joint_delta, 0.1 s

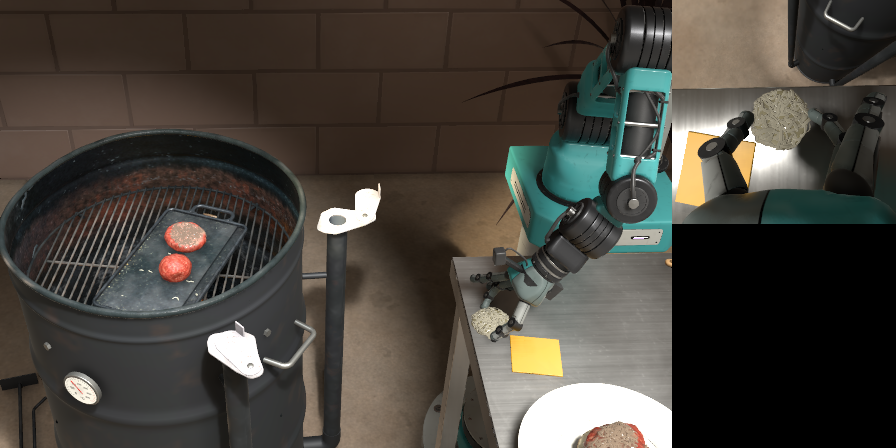R joints 11 38 124 35 7 159, 402 -252 914, 3 -59 -81, -100 -4 0, 57, tips 0 -40 122, 19 81 113, 0 31 123, -19 83 112. Camera 1424 -590 1939, -78 6 -62, 5 100 2

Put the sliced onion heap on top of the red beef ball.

R502498506498494501473t500513499i500496503m500483497r500494504
